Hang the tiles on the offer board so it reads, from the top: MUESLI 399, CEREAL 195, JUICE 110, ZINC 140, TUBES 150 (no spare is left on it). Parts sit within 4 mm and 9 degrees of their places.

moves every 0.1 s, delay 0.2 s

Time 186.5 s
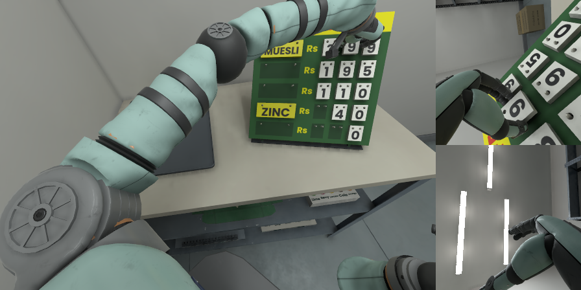C549 R557541255474411539574456448081t513490603i518589604m503590605e559626190 L594555388514564575401501517032t513484604i518439605m504439605e500530328 E539542

hold
hold
hold
hold
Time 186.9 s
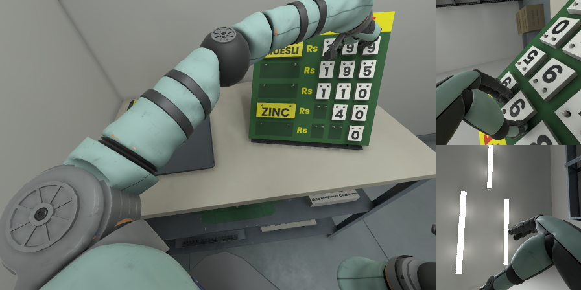C549 R557541255474411539574456448081t513490603i518589604m503590605e559626190 L594556389514564575401501517032t513484604i518439605m504439605e500531328 E539542

Lt501487498i499509498m500504499
L499498498t500497500i500502500m500501500
Lt500501500i500499500m500499500
Lt500501500i500498500m500498500
L498498498t500501500i500498500m500498500
L498498497t500502500i500498500m500497500
L498496495t500503500i500498500
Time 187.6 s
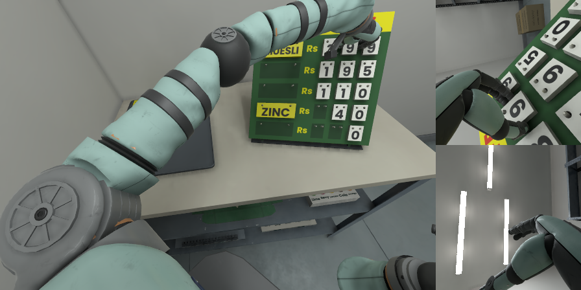C549 R557541255474411539574456448081t513490603i518589604m503590605e559626190 L594556389514564575401501517036t513486605i518438606m504437605e501531327 E539542

L497493492t500502500i500497500
L496488487t500500499
L494485484t500499500i500499500
L489489485502502500500
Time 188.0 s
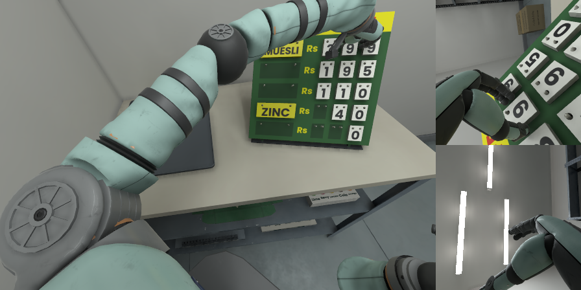C549 R557541255474411539574456448081t513490603i518589604m503590605e559626190 L594555387514564575401502517041t513489605i518435606m504434605e499529328 E539542

L482495488504505500500e473487511
L470500489506508499500
L459503487508510498500
L448508484510512498500
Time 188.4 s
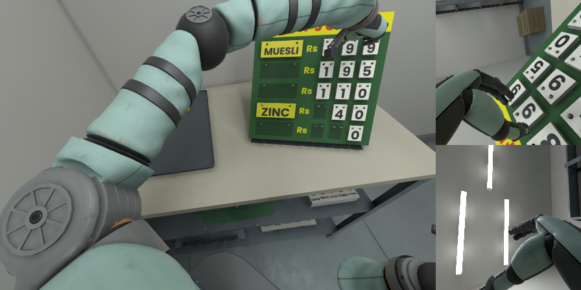C549 R557541255474411539574456448081t513490603i518589604m503590605e559626190 L590551382517561577402501520041t513488605i518434606m504434605e490523332 E539542

L440513483512515497500
L436517485513516497500
L436518488512515497500
L437519490512515498500
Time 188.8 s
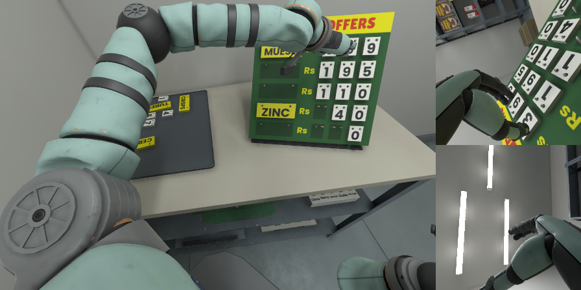C549 R558541255474412539573456448081t513490603i518589604m503590605e560626190 L565555374536545581409500541041t513488605i518434606m504434605e452525340 E539542

L437521492512515499500
L438522494512515500500
L438524497511516502500
L438524501510516504500
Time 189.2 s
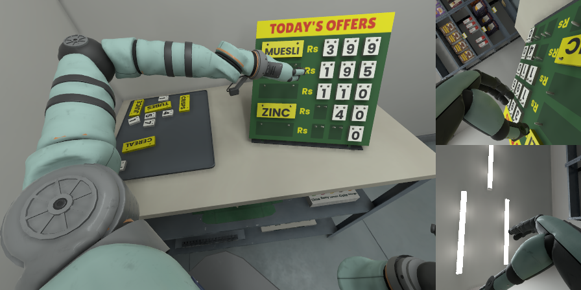C549 R558541255474412539573456448081t513490603i518589604m503590605e560626190 L538563370556529578420493560041t513488605i518434606m504434605e423531333 E539542

L439524504510516506500
L439522506509517508500
L439521508508517511500
L438520510507517515500
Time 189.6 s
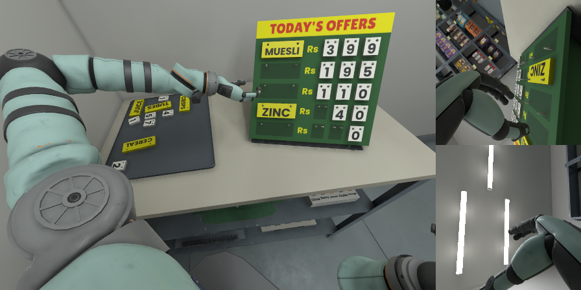C549 R558541255474412539573456448081t513490603i518589604m503590605e560626190 L515573370570522568435480573041t513488605i518434606m504434605e411529324 E539542

L437518511506518518500
L437516512506518520500
L438514513506518521500
L439513513505517523500
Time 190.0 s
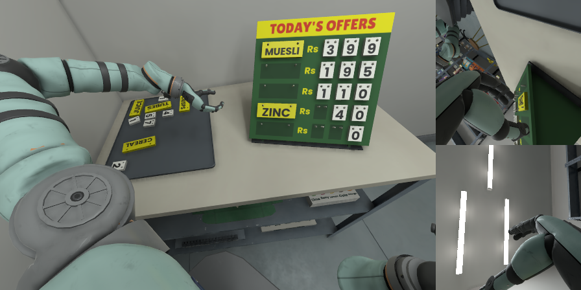C549 R558541255474412539573456448081t513490603i518589604m503590605e560626190 L485583374581534548467459585041t513488605i518434606m504434605e404527318 E539542

L440511514505517524500
L441510515505517524500
L443510515504517524500
L444510515504517525500
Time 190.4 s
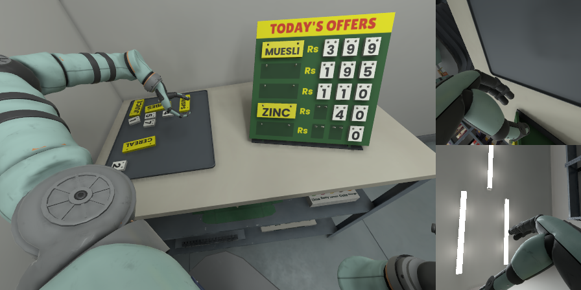C549 R558541255474412539573456448081t513490603i518589604m503590605e560626190 L461589378578554532502448586041t513488605i518434606m504434605e406528319 E539542

L445510516503516525500
L446509516502516525500
L448509517502517525500e520507516
L449510517501517525500
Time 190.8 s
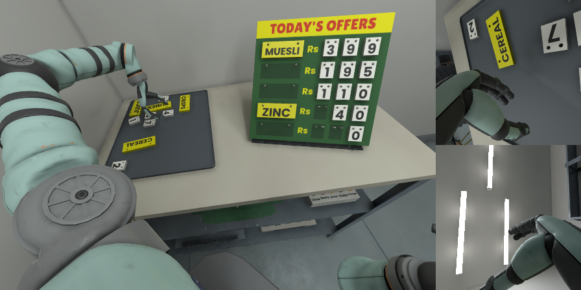C549 R558541255474412539573456448081t513490603i518589604m503590605e560626190 L435595384560578517541452578041t513488605i518434606m504434605e410531324 E539542

L451509518501517525500
L456511516500516523500
L462513514499514521500
L469513511499511517500
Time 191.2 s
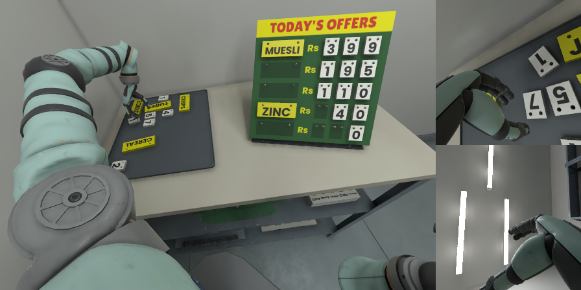C549 R558541255474412539574456448081t513490603i518589604m503590605e560626190 L411601391530595506573473562041t513488605i518434606m504434605e418535331 E539542

L476513508500509514500
L484511505500507510500
L491508503500505506500
L496503501
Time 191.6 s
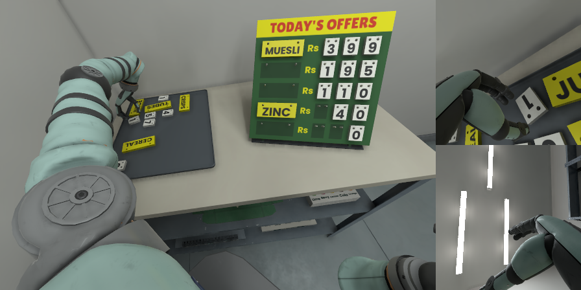C549 R558541255474412539573456448081t513490603i518589604m503590605e560626189 L395608397504600500588496547041t513488605i518434606m504434605e426544336 E539542

hold
L500498498500500501500
hold
Lt500502500i500497500m500497500
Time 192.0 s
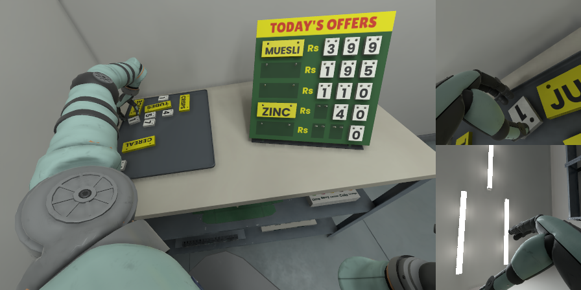C549 R558541255474412539573456448081t513490603i518589604m503590605e560626190 L393610398501600500590499545041t513488605i518434606m504434605e426546336 E539542

L502499498t500508500i500492500m500492500
L503501497
L502502497
L501503497500500501500
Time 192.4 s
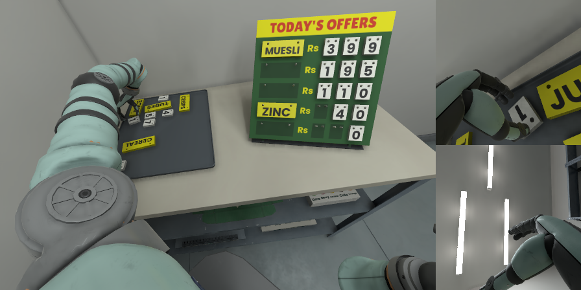C549 R558541255474412539573456448081t513490603i518589604m503590605e560626190 L394610398500600500590500545045t513489605i518431606m504432605e427546336 E539542

L500505498
L500506498
L501505498
L500503498
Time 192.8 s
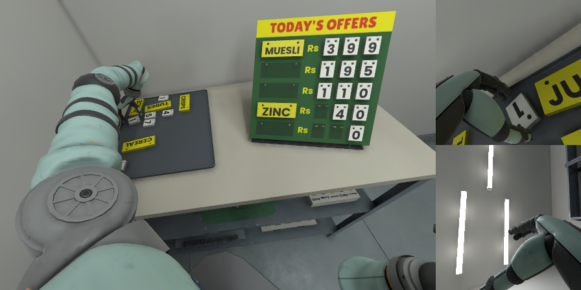C549 R558541255474412539573456448081t513490603i518589604m503590605e560626190 L394613397499600500590501545056t513495605i518426606m504426605e427548337 E539542

hold
L501499498
hold
hold
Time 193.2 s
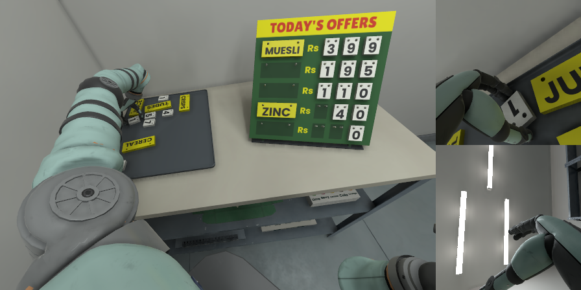C549 R558541255474412539573456448081t513490603i518589604m503590605e560626190 L394615397499600500589501545056t513495605i518426606m504426605e427549337 E539542

L500498498
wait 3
L501497498
L502497497
hold
hold
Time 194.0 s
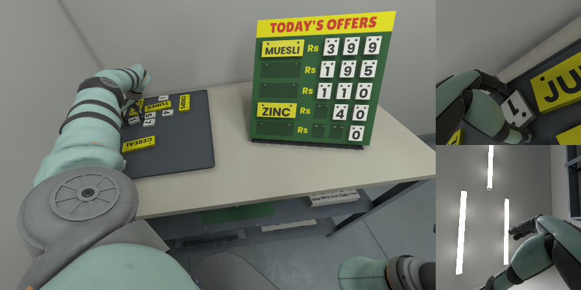C549 R558541255474412539573456448081t513490603i518589604m503590605e560626190 L394615397499600500589501545056t513495605i518426606m504426605e427549337 E539542

hold
L500499498t500496500i500504500m500505500
hold
Lt500496500m500505500
Lt500496500i500504500m500505500
